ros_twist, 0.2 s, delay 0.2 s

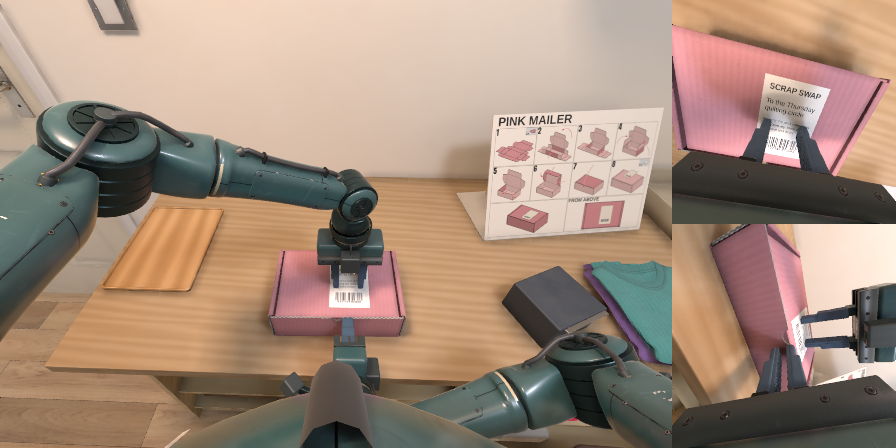R 381 -20 66, 94 -1 -34, 34 0 94, 9. L 469 -24 87, -4 0 -100, -1 -100 0, 36. Base. Head 0 45. Camera 110 0 597, 71 0 -70, 0 -100 0

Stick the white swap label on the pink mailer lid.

right_twist: {linear: {x: 0.000, y: 0.000, z: 0.000}, angular: {x: 0.00, y: 0.00, z: 0.00}}
right_gripper: {position: 0.009}
left_twist: {linear: {x: -0.065, y: 0.002, z: 0.005}, angular: {x: 0.00, y: 0.19, z: 0.00}}
left_gripper: {position: 0.036}
cmd_vel: {linear: {x: 0.000, y: 0.000}, angular: {z: 0.00}}
head: {pan: 0.00, tilt: 0.00}
